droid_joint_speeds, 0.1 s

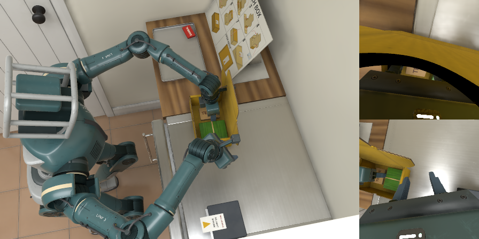R joints 126 40 -113 93 -80 59 -149, 584 -160 156, 53 21 -82, 36 -93 0, 50. L joints 105 12 -108 63 106 -81 45, 582 67 21, 9 0 -100, -4 -100 0, 61. Torso joints 253. Base. Camera 373 -557 1262, 5 44 -89, 98 -18 -3

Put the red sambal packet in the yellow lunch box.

[0.00, 0.00, 0.00, 0.01, 0.00, 0.00, 0.00, 0.55, 0.06, 0.00, 0.05, -0.02, 0.03, -0.09, -0.02, 0.37, 0.000, 0.000, 0.000, 0.00]
